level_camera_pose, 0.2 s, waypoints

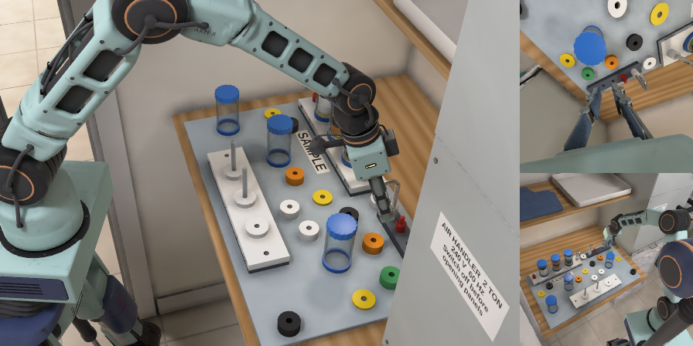R 235 823 798, 34 94 2, -5 0 100, 26. Base. Camera 989, 0 68 73, 100 -1 0
R559706450534594502495500600026 B500500500

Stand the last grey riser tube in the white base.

R570706443535594502493500600026
